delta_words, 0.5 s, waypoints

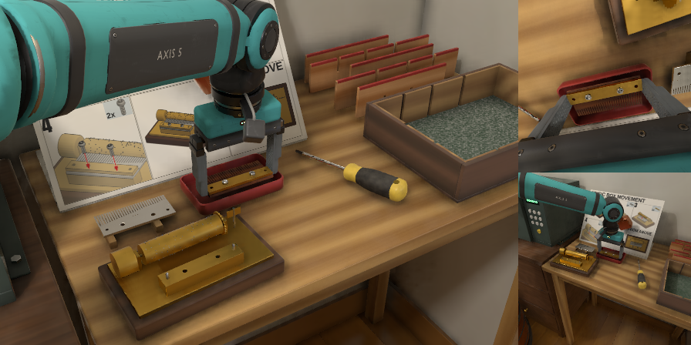R -39 485 704, -4 100 7, -88 0 -48, 104. Camera 524, -1 56 83, 100 2 0

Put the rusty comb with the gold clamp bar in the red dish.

R down 14 tipaway 0 close 14
